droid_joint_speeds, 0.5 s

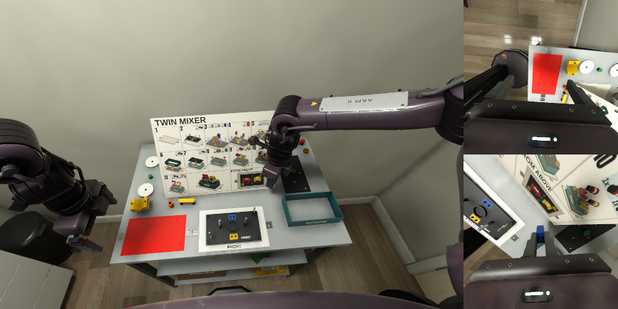R joints 99 34 -120 98 -64 4 98, 479 -168 112, 0 0 -100, 82 -58 0, 15. L joints 109 78 -113 132 -84 0 53, 338 301 193, 0 0 -100, 100 0 0, 110. Torso joints 837. Base. Head -4 51. Camera 132 -5 693, 63 -5 -78, -8 -100 0

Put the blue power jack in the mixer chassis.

[-0.03, -0.38, 0.03, 0.18, 0.04, -0.08, -0.18, 1.00, 0.00, 0.00, 0.00, 0.00, 0.00, 0.00, 0.00, 0.00, -0.002, 0.000, 0.000, 0.000, 0.00, 0.00]
